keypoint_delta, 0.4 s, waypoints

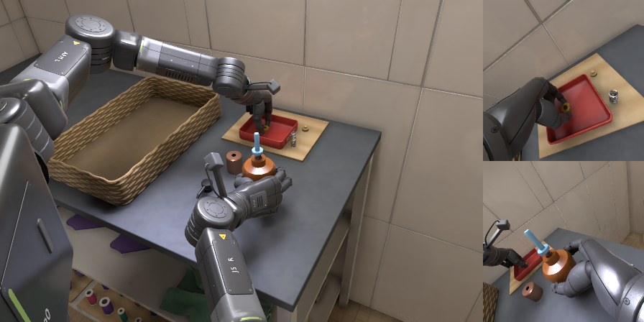R -2 579 664, -8 41 91, 100 0 8, 64, tips 16 8 124, 24 87 125, 7 88 125, -10 43 56, -22 42 51. L 19 624 920, 9 99 -5, -45 -1 -89, 9, tips 15 -31 124, 15 -65 126, 6 -45 62, -10 -43 56, -22 -41 51. Base. Camera 1472, -4 63 78, 100 7 0

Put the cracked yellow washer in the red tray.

R501504500516500501486501498t502548486i497476497m499475496r500500500l501499500 L500498500498501496502501506t500504500i500496500m500501500r500500500l500500500 B500500500
